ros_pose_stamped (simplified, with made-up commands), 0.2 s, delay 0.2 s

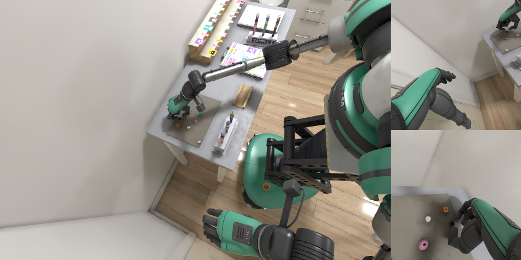R 627 -18 817, 1 1 -100, 87 50 1, 10, tips 17 29 106, 18 64 108, 6 43 74, -10 40 66, -21 39 60. L 356 347 1017, 0 0 -100, -100 0 0, 96, tips 15 12 123, 21 -106 124, 4 -106 125, -13 -107 122, -28 -104 102. Base. Camera 405 320 1537, 17 -36 -92, -97 -22 -10
right_pose: {position: {x: 0.6268, y: -0.0184, z: 0.8171}, orientation: {x: -0.499, y: -0.866, z: -0.005, w: 0.000}}
right_gripper: {position: 0.0095}
right_thumb: {thumb_x: 0.0171, thumb_y: 0.0293, thumb_z: 0.1060}
right_index: {index_x: 0.0178, index_y: 0.0643, index_z: 0.1075}
right_middle: {middle_x: 0.0063, middle_y: 0.0434, middle_z: 0.0743}
right_ring: {ring_x: -0.0100, ring_y: 0.0400, ring_z: 0.0661}
right_little: {little_x: -0.0213, little_y: 0.0391, little_z: 0.0596}
left_pose: {position: {x: 0.3556, y: 0.3471, z: 1.0166}, orientation: {x: 0.707, y: -0.707, z: 0.000, w: 0.000}}
left_gripper: {position: 0.0960}
left_thumb: {thumb_x: 0.0150, thumb_y: 0.0120, thumb_z: 0.1231}
left_index: {index_x: 0.0211, index_y: -0.1057, index_z: 0.1242}
left_middle: {middle_x: 0.0040, middle_y: -0.1062, middle_z: 0.1253}
left_ring: {ring_x: -0.0126, ring_y: -0.1069, ring_z: 0.1215}
left_little: {little_x: -0.0282, little_y: -0.1044, little_z: 0.1022}
base: {forward: 0.0000, left: 0.0000, turn_left: 0.000}

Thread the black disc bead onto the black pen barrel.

right_pose: {position: {x: 0.6265, y: -0.0159, z: 0.8027}, orientation: {x: -0.499, y: -0.867, z: -0.006, w: 0.000}}
right_gripper: {position: 0.0042}
right_thumb: {thumb_x: 0.0171, thumb_y: 0.0343, thumb_z: 0.1060}
right_index: {index_x: 0.0178, index_y: 0.0593, index_z: 0.1075}
right_middle: {middle_x: 0.0063, middle_y: 0.0435, middle_z: 0.0745}
right_ring: {ring_x: -0.0099, ring_y: 0.0400, ring_z: 0.0663}
right_little: {little_x: -0.0210, little_y: 0.0393, little_z: 0.0595}
left_pose: {position: {x: 0.3555, y: 0.3470, z: 1.0167}, orientation: {x: 0.707, y: -0.707, z: 0.000, w: 0.000}}
base: {forward: 0.0001, left: 0.0001, turn_left: 0.000}
